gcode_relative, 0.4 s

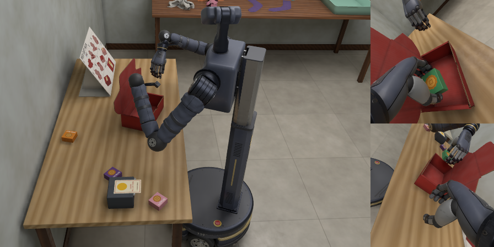R 433 -248 925, 0 2 -100, -2 100 2, 43, tips 15 17 124, 21 76 125, 4 76 125, -13 77 122, -28 78 110. L 429 57 926, 1 1 -100, -27 96 1, 55, tips 15 -10 124, 22 -80 125, 4 -80 125, -13 -80 122, -27 -77 109. Base. Camera -214 1536 2069, 20 -75 -62, -96 -29 4

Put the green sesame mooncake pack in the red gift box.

T1 G91 G1 X0.0 Y0.0 Z0.0 A0.0 B0.0 C0.0 S43.6
T2 G91 G1 X-11.9 Y-84.6 Z-7.1 A-0.1 B0.1 C-12.3 S40.0
